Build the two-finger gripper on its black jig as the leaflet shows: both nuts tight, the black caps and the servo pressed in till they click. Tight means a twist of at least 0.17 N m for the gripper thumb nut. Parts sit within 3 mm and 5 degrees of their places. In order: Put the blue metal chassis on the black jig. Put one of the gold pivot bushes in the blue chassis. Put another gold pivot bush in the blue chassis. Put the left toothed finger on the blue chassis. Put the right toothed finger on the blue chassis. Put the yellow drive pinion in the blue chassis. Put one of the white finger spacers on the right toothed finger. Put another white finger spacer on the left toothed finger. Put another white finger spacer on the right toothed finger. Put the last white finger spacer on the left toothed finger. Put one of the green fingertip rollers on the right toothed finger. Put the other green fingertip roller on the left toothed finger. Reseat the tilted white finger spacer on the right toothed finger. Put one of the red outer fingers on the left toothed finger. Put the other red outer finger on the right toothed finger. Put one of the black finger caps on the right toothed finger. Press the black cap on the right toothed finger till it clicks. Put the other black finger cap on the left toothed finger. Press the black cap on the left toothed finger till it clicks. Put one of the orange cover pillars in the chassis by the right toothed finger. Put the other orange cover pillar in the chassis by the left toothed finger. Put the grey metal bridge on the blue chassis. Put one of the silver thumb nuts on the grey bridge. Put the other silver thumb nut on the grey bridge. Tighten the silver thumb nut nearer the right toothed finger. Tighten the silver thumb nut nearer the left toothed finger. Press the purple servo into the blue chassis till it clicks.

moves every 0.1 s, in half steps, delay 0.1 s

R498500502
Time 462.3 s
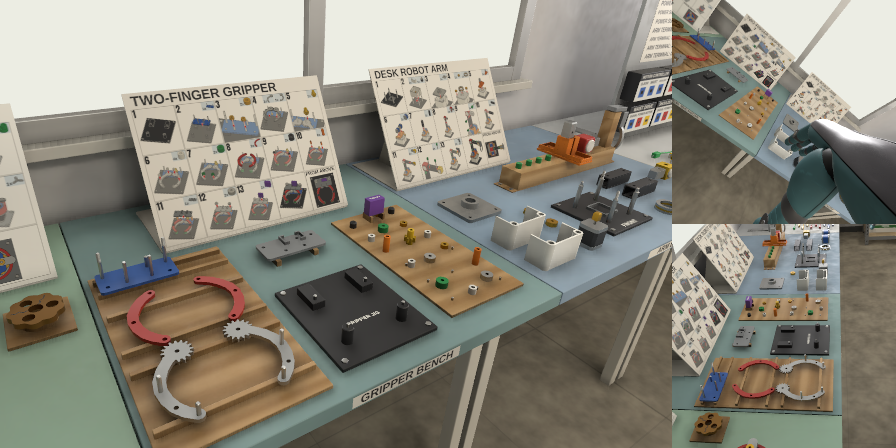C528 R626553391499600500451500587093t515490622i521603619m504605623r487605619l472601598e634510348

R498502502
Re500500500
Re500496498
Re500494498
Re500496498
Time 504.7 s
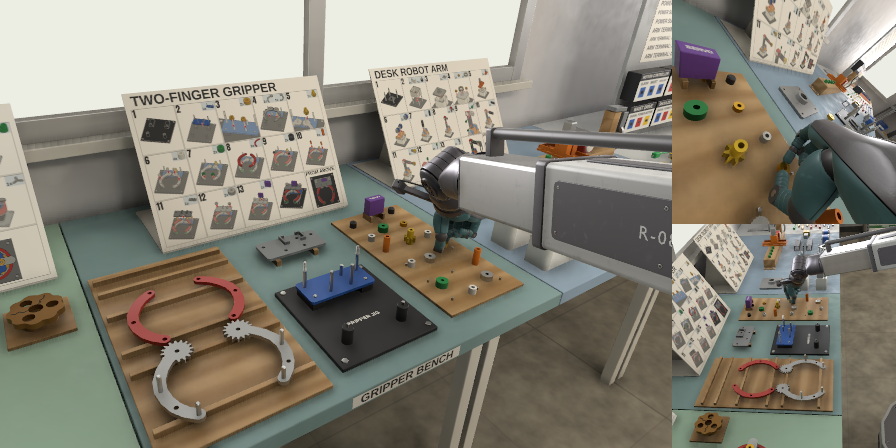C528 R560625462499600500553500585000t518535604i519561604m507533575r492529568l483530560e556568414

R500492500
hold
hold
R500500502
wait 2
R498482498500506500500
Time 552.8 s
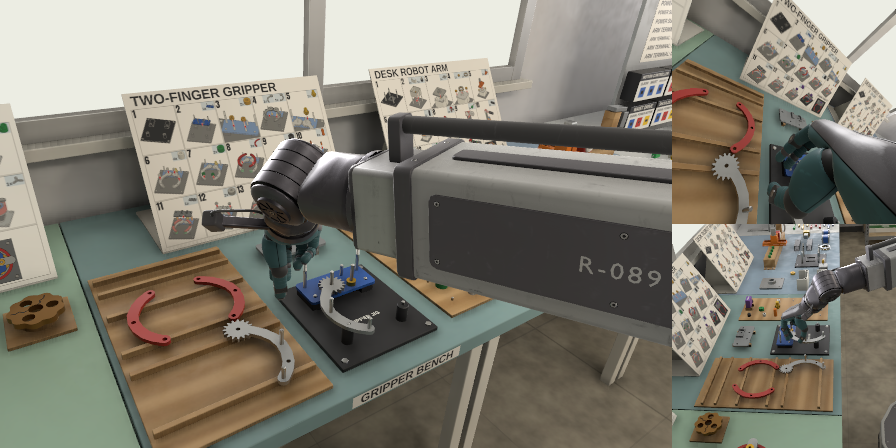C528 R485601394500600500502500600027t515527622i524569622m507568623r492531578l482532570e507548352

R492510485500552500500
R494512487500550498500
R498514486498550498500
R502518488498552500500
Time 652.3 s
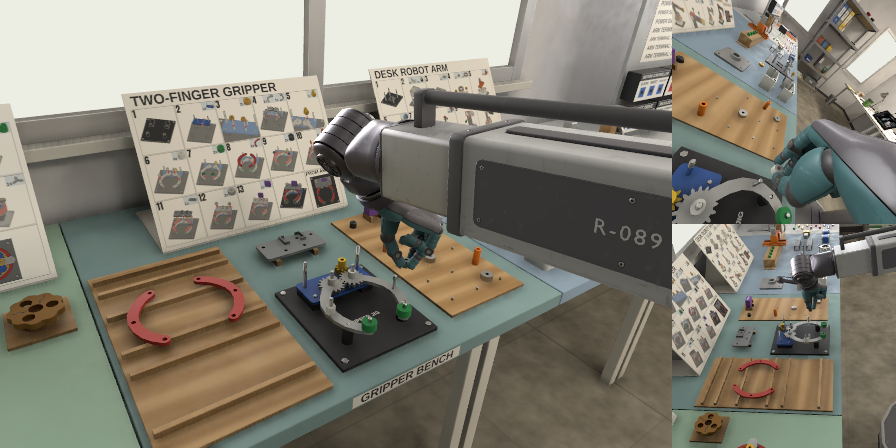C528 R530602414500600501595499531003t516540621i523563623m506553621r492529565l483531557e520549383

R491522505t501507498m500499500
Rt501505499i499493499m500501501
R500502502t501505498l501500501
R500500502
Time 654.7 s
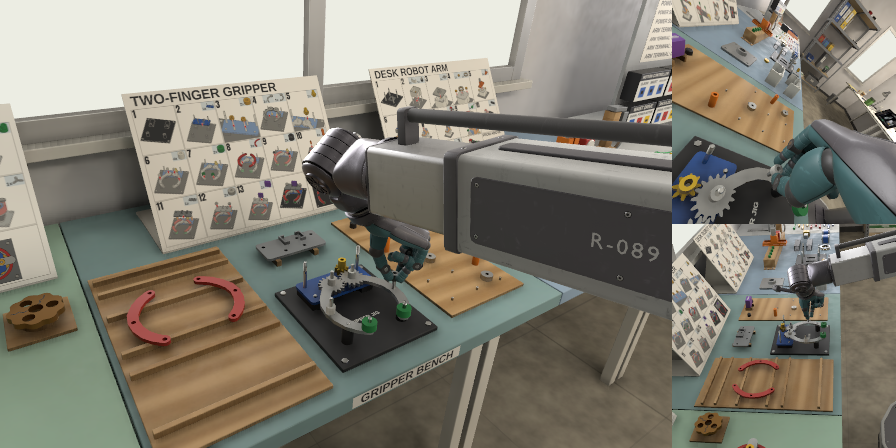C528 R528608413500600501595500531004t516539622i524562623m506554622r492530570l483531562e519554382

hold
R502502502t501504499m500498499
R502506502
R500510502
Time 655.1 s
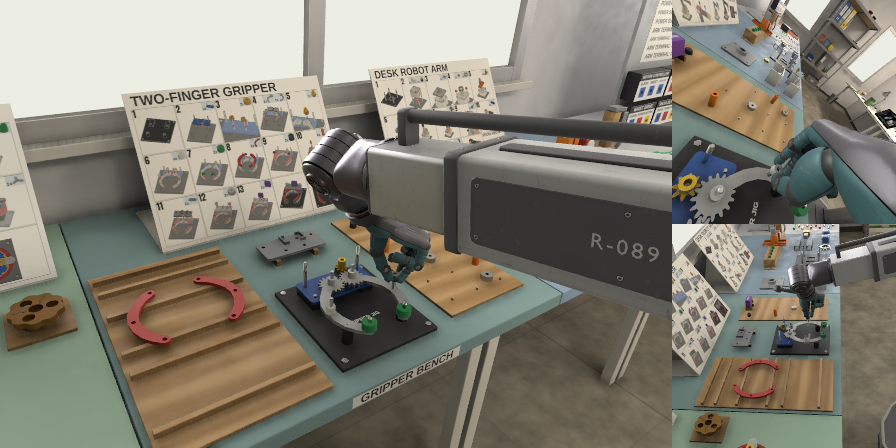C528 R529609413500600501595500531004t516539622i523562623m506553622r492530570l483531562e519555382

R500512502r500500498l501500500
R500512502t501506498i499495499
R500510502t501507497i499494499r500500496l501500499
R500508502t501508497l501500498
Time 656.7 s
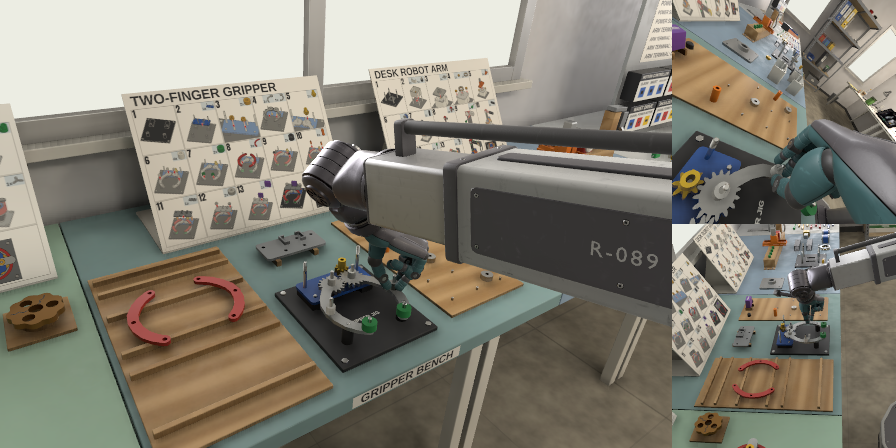C528 R528613414500600501595500531010t515536622i524565623m506556622r493529567l483531559e519558383

R500490500500496500500t500491500m500511501r499500505l500501508
R500476500500492500500i500503500r500500505l500501507
R496464501500480500500i500499500m500503500r500500504l500501504
R488456500500466500500i500498500r500501503l500501502
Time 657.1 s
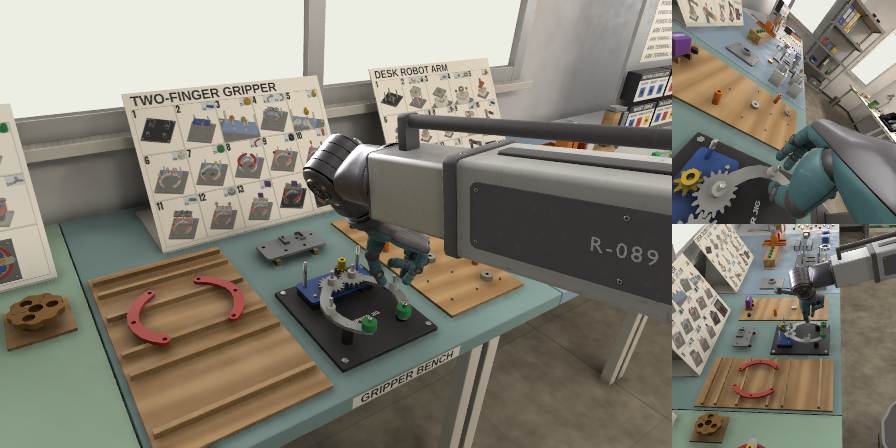C528 R528608413500600501592500538026t515528622i524571623m506567623r492529574l482531566e519554380

R473458497500458500500i500497500m500501500r499501502l500501502
R459464495500452500500r499501502l500501502
R449472493500448500500r500501502l500501502
R442484492500448500500r500501502l500501502
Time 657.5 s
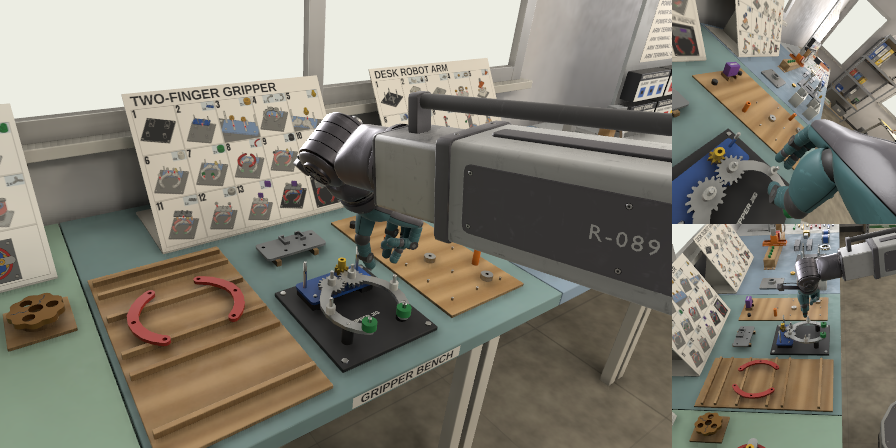C528 R520600412500600501573499569026t515527622i524568623m506568623r491531577l482532568e519547372

R438490490500448502500
R438496490500448502500l500500501
R438500492500446502500
R440502492500448502500l500500501
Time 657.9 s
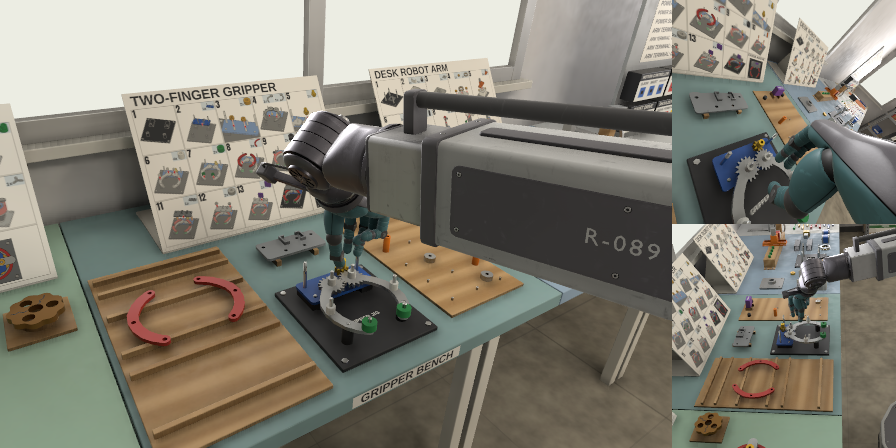C528 R506598410500600501539499592026t515527622i524568623m506568623r491531578l482533570e516545366

R438502490500448502500
R438502490498448502500
R438502490498446502500
R440502490500448502500
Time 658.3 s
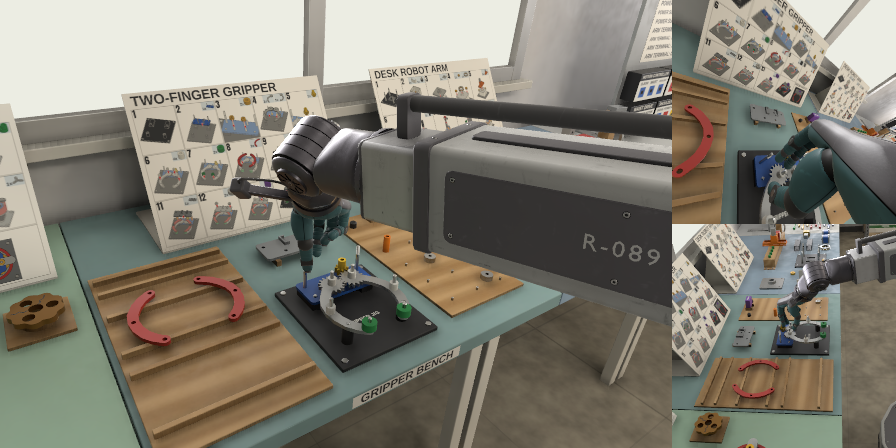C528 R492598407500600500500500600026t515527622i524568623m506568623r491531578l482533570e514546363

R440502492500448502500
R438502492498448502500
R453502494499460504500
R480502499501480504500
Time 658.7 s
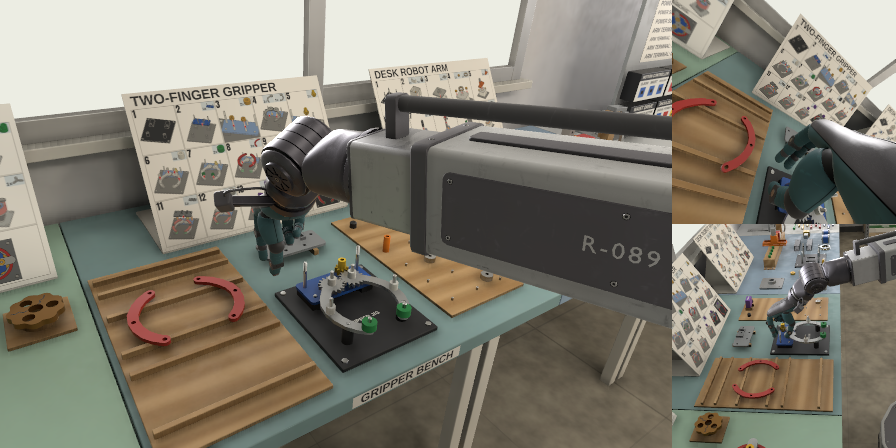C528 R479599405500600500464500593026t515527622i524568623m506568623r491531578l482533570e511546364

hold
R500500502
hold
R486502498498488500500
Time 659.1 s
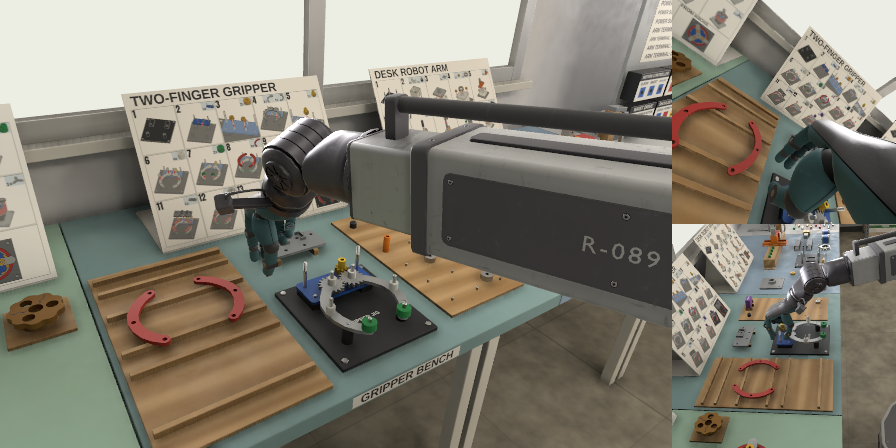C528 R479599405499600501462499592026t515527622i524568623m506568623r491531578l482533570e512546364

R461502493498468500500
R444502491500452500500
R438502492500448500500
R438502492498448500500
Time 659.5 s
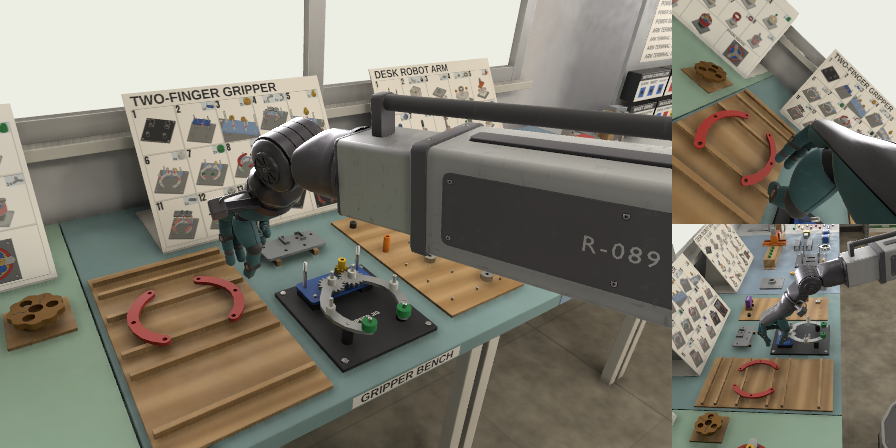C528 R468599402500600500435500576026t515527622i524568623m506568623r491531578l482533570e507546368

R438500492498446502500
R440500492498446502500
R440502490500448502500
R440504490500448502500
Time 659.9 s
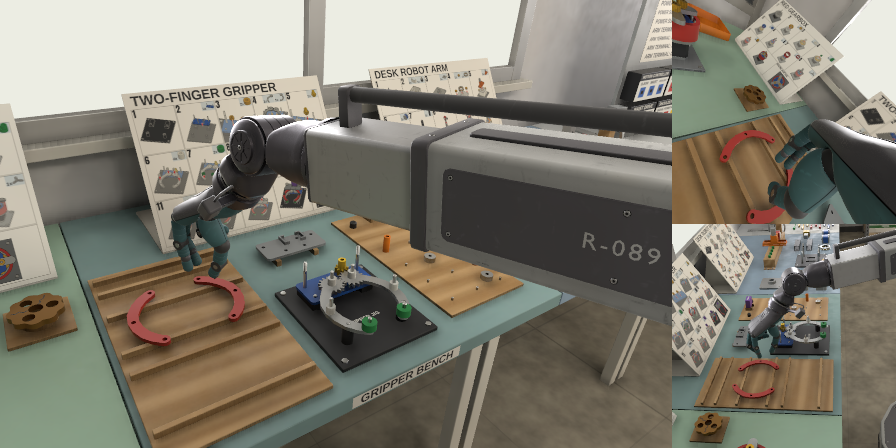C528 R454599400500600500410500544026t515527622i524568623m506568623r491531578l482533570e499547375

R440506492498446500500
R440508492498446500500
R440514492498448502500
R447524493498448502500
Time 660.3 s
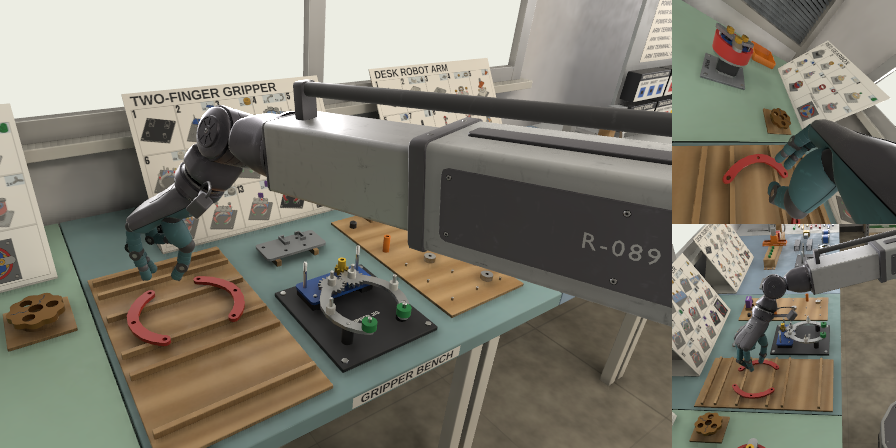C528 R440601397500600500400500505026t515527622i524568623m506568623r491531578l482533570e487549384

R451534494498446500500
R461542495498450500500
R475544497498456500500
R488542498498464500500
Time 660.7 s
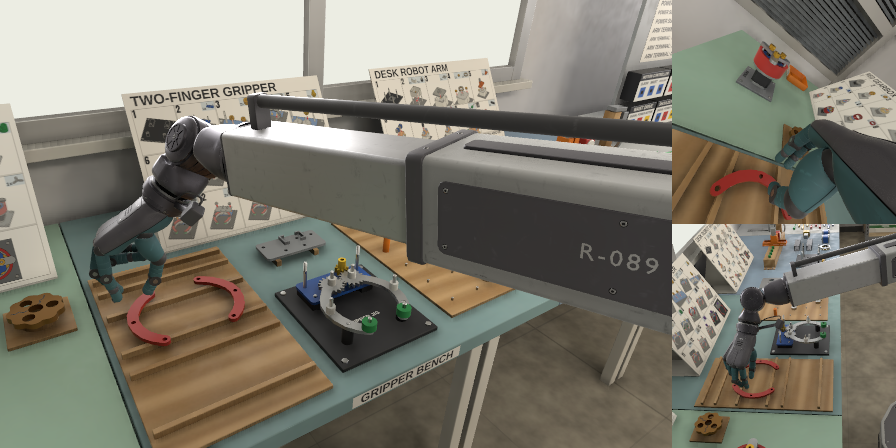C528 R432610396500600500406500467026t515527622i524568623m506568623r491531578l482533570e475556393

R496538501498474500500
R500526502498484500500
hold
hold
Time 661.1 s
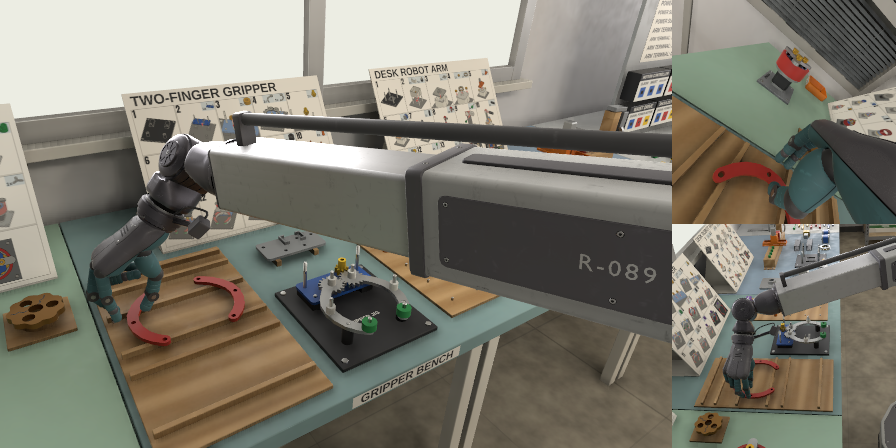C528 R431616396500600499411500455026t515527622i524568623m506568623r491531578l482533570e473562397

hold
hold
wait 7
R502510502
R502520502
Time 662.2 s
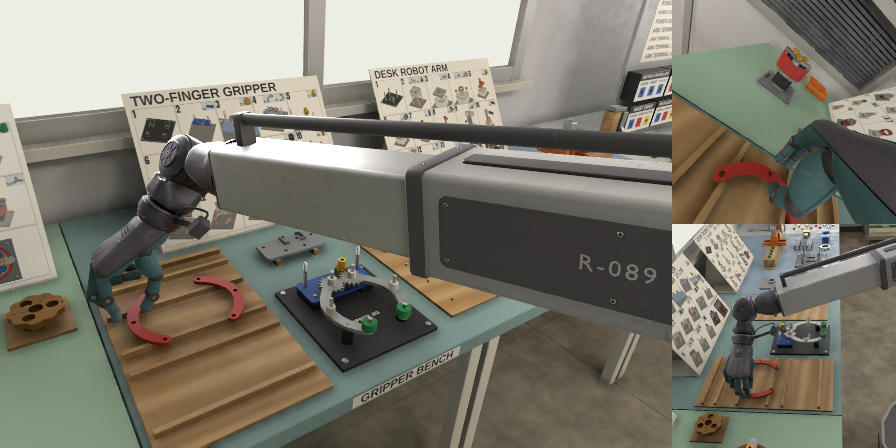C528 R431617396500600499411500455026t515527622i524568623m506568623r491531578l482533570e473562397

R502522502
R502516500
R502508500
hold
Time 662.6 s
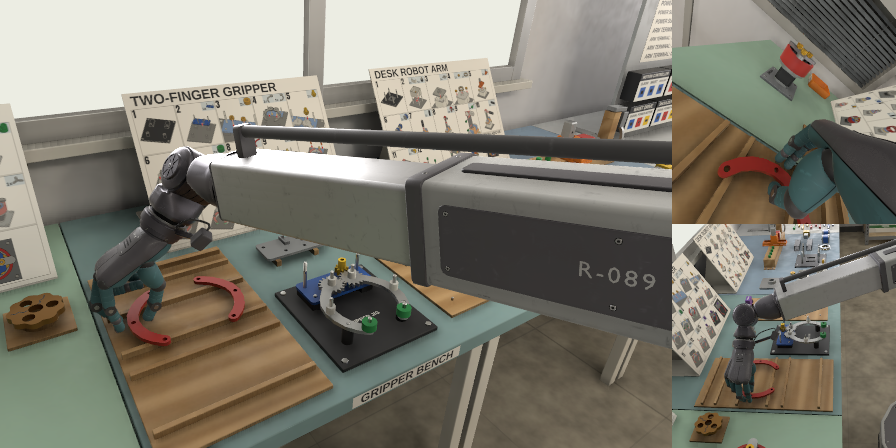C528 R431620396500600499411500455026t515527622i524568623m506568623r491531578l482533570e473566397

R500500502
hold
Rt500501500i500497500m500499500
Rt500504500i500494499m500496500
Ri500494499m500496500
Rt500504500i500495499m500496500
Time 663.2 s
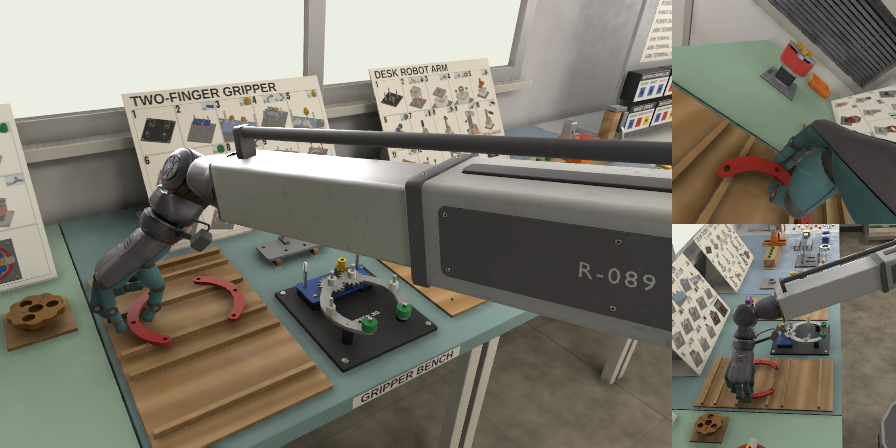C528 R431620396500600499411500455020t515529622i524564623m506566623r491531578l482533570e473566397

Rt500504500i500498500m500496500
Rt500504500m500496500
Rt500501500i500503501m500500499
Rt500505498i499499500m500499499r500499498l501499499
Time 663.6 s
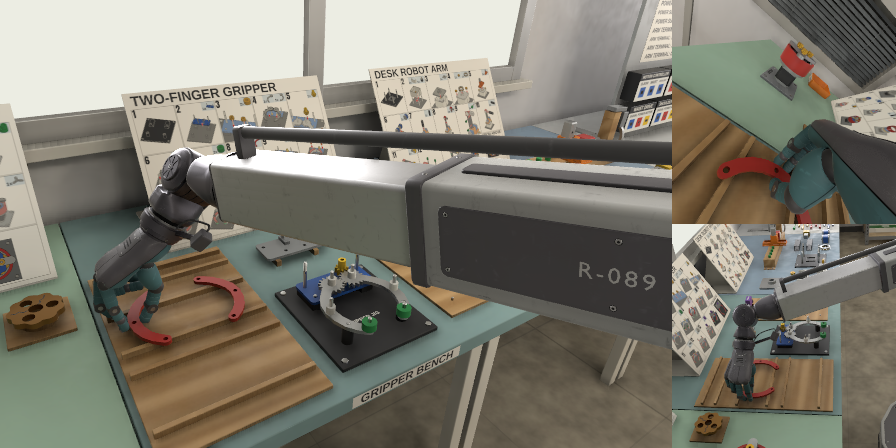C528 R431620396500600499411500455014t515533622i524562623m506562623r491531578l482533570e473566397

Rt501509496i499497499m500496498r500499496l501499496
Rt501510496i499495498r500499496l502499496
R502496502t501510497i499494499m500494499r500499496l502500496
R502482502t501509497r500499496l502500496
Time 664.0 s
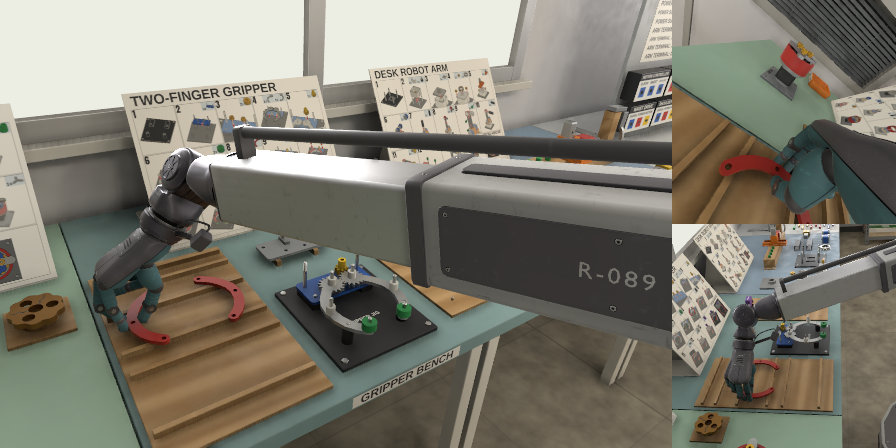C528 R431620396500600499411500455012t515535621i523562623m507561622r492530575l483531565e473566397

R506466501m499494498r500499496l501499496
R522452501r500499496l500499496
R543444504i500496499r500499496l500499496
R569452505r500499496
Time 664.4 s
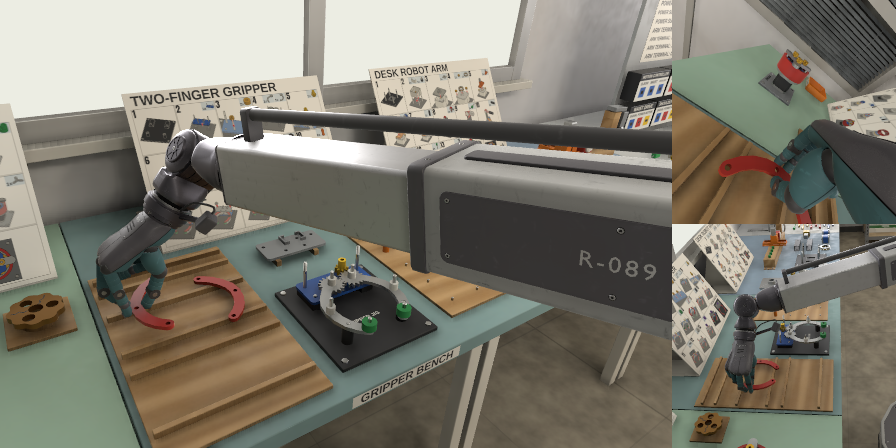C528 R436611396500600499411500455011t515534621i523561623m506560622r492529570l483530560e478557396

R588464507r500499496l500500498
R600478507r500500496l500501498
R602486507
R604488506
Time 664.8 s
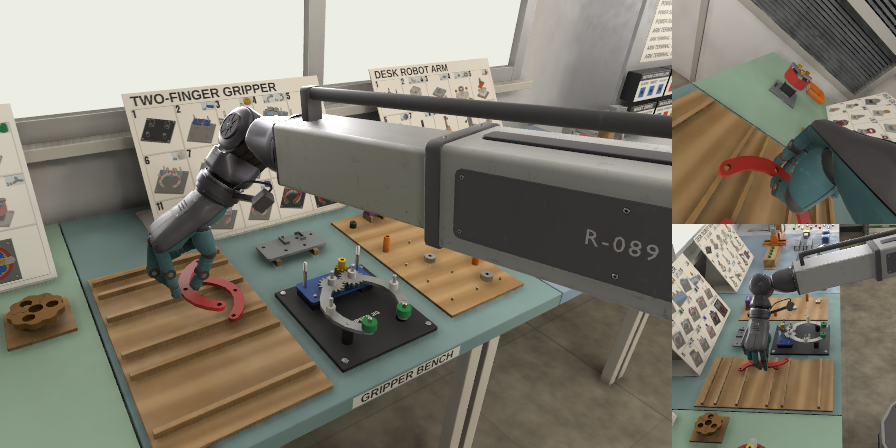C528 R457605397500600499411499455011t515534621i524561623m506560622r492528566l483531557e497552396

R604488506r500500497
R602490507
R602490509
R602490509
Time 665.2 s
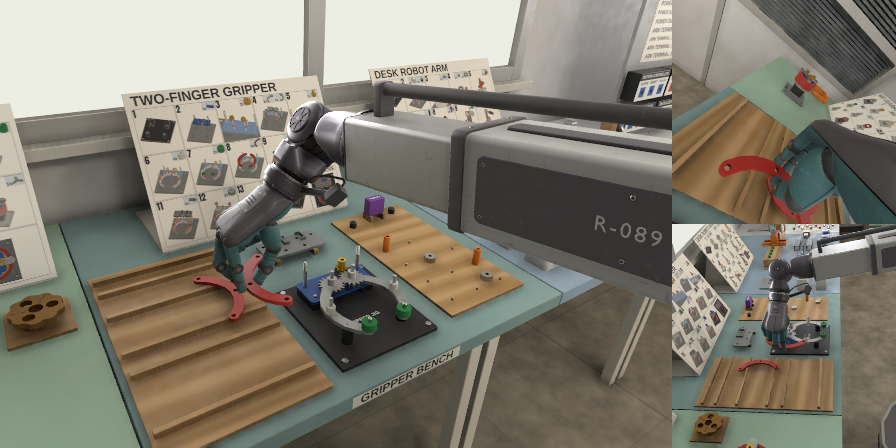C528 R480602398500600499411499455011t515534621i524561623m506560622r492528565l483531556e518550395

R600494507
R592500506
R579508506
R553522505
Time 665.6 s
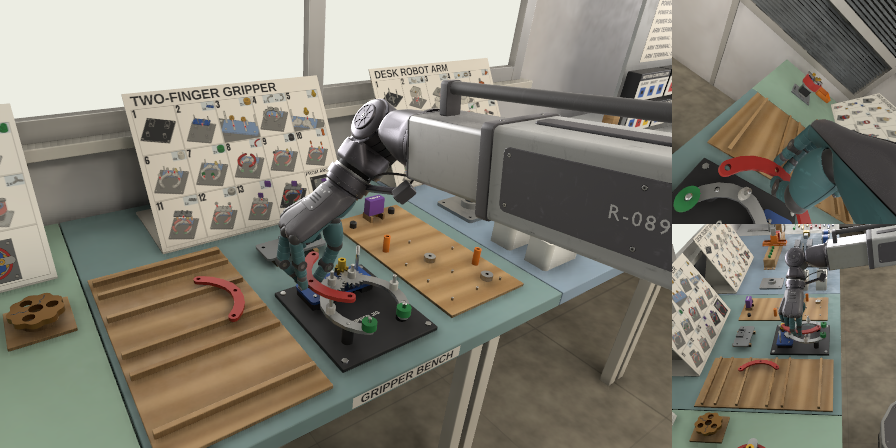C528 R500602399499600499411499455011t515534621i524561623m506560622r492528564l483531556e535549395

R527530505
R511520505
R502506502
hold
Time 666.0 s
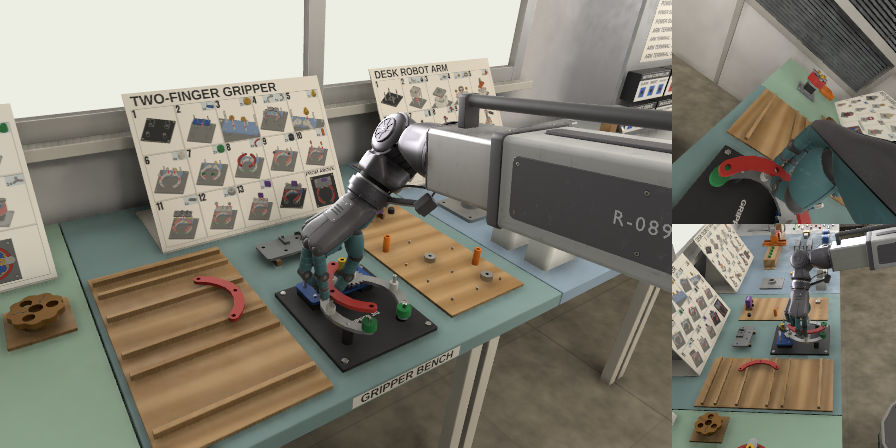C528 R503606400500600499411500455011t515534621i524561623m506560622r492528564l483531556e538553395

Rt500509497r500501498
hold
R500500502
hold
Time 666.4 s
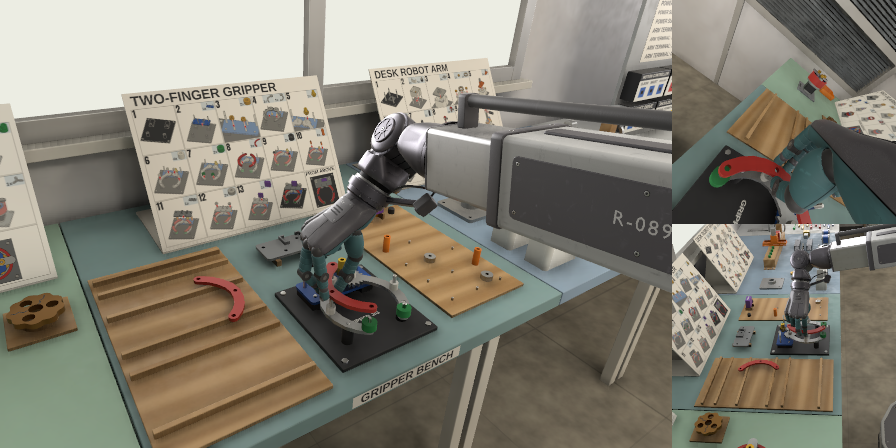C528 R503606400500600499411500455011t515534621i524561623m506560622r492529564l483531556e538553395

hold
R500502502500500502500
R500504502501500504500
R500504502501500504500
R500506502
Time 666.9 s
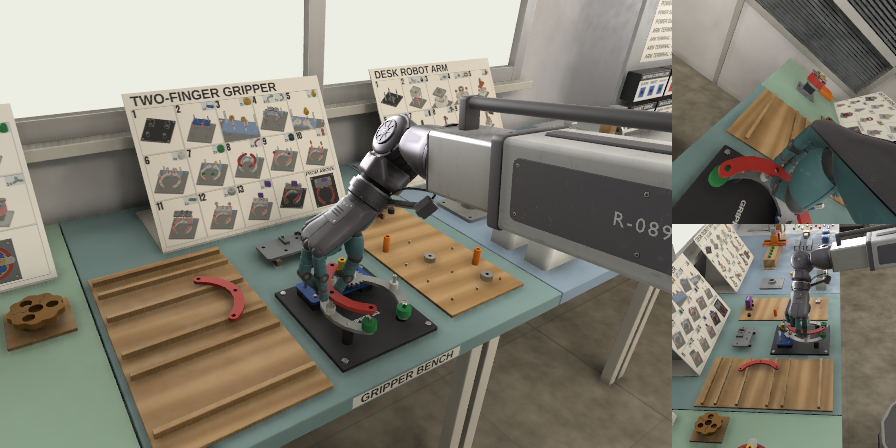C528 R503607400498600499411498455011t515534621i524561623m506560622r492529564l483531556e539553395

R500506500
R500506500
R500506502
R500506502
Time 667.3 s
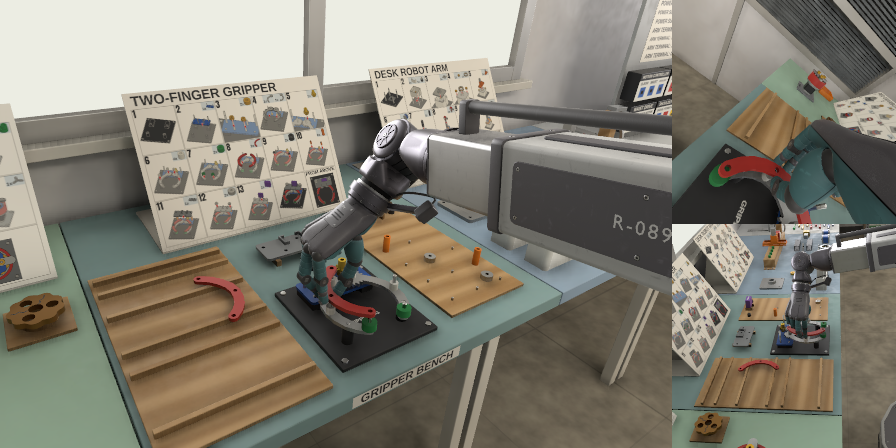C528 R503609400498600499411498455011t515534621i524561623m506560622r492529564l483531556e539555395

R500504502
R500504502
R500506502
R500506502
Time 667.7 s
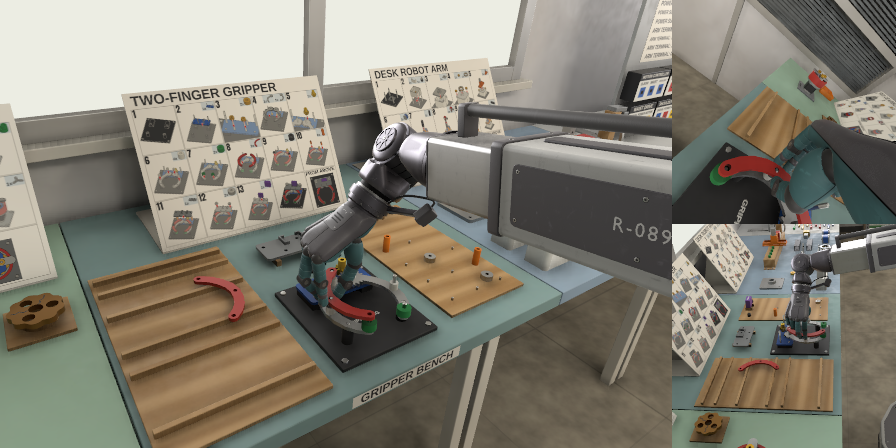C528 R503610400498600499411498455011t515534621i524561623m506560622r492529564l483531556e539556395

R500506502
hold
R502504500
hold
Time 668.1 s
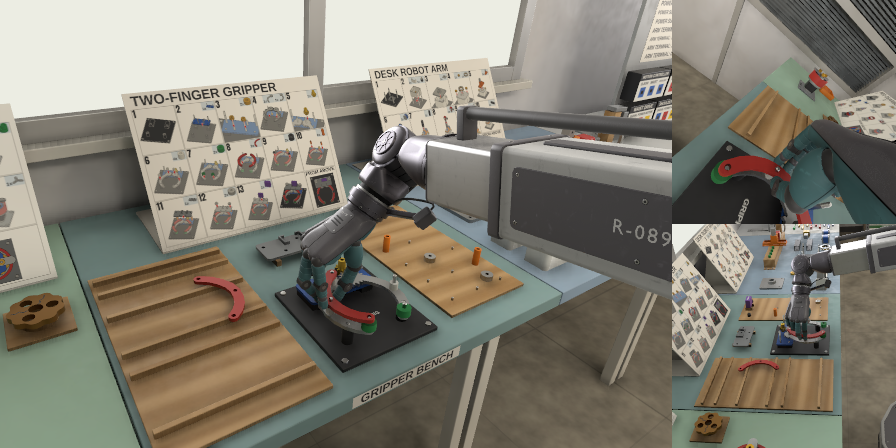C528 R503611400498600499411498455011t515534621i524561623m506560622r492529564l483531556e539557395

R500500502
hold
Rm500494497
Rt500504499i500498500m500497499r500500499
R500502502t500501500i500501500m500501500r500500499l500500499
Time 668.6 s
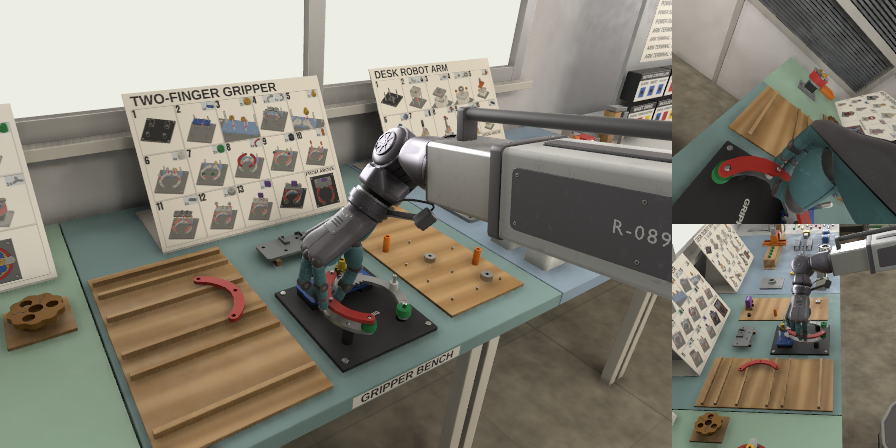C528 R503611400498600499411498455012t515534621i524561623m506560622r492529564l483531556e539557395

Rt500499500r499500500l499500500
Ri500501500m500501500r499500500l500500501
Ri500501500m500501500r500500501l501500501
Rt500499500i500501500r501500500l501500500
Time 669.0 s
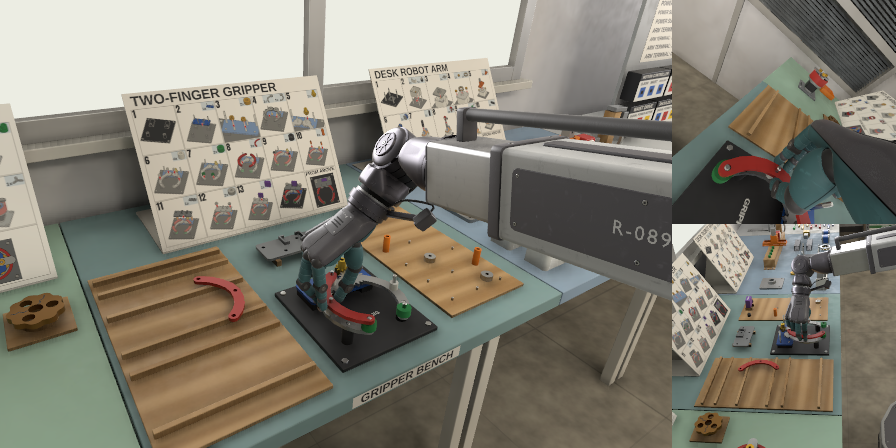C528 R503611400498600499411498455015t515532622i524563623m506562622r492529564l483531556e539557395

Rt500495500i500505500m500505500l500500501
Rm500505500r500500503l500500506
Rm500504500r499501510l500500509
Rl500501509
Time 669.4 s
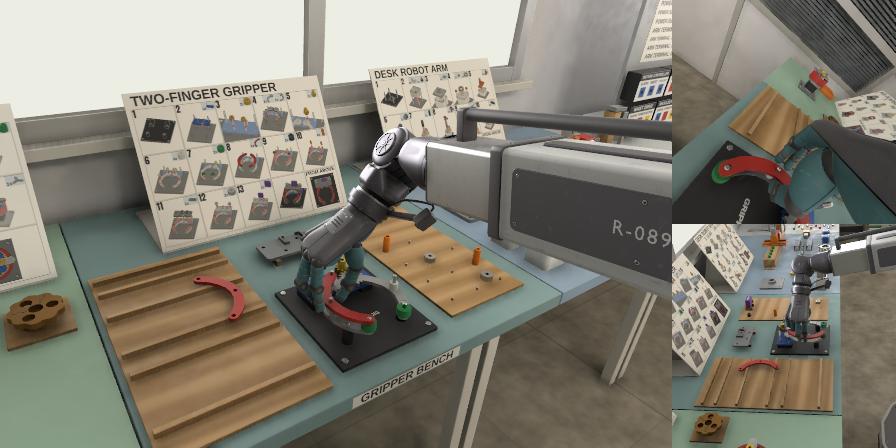C528 R503611400498600499411498455024t515528622i524567623m506567622r492529569l483531561e539557395

Rl500500504
Rm500501500r500501503l500501502
R500502500r500501503l500501502
hold
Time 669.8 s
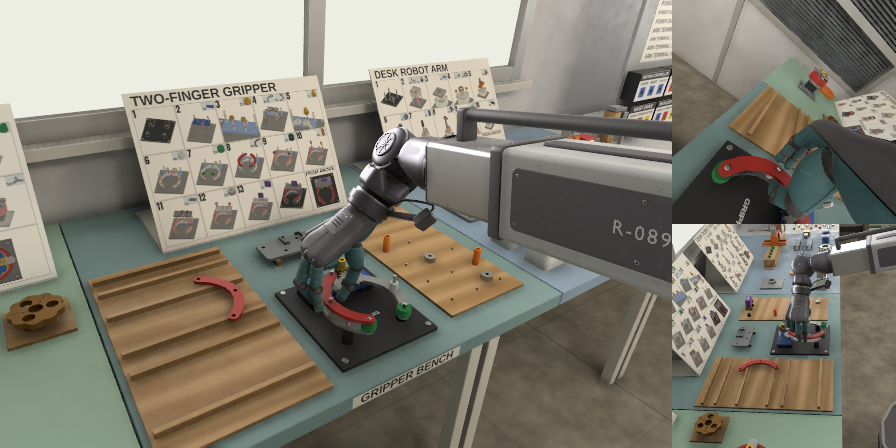C528 R503611400498600499411498455025t515528622i524568623m506568623r492530576l482532566e539557395

R500500502l500500504
Rr500501501
R500490502500502500500l500500502
R500478502500506500500l500501501
R496474503500516500500
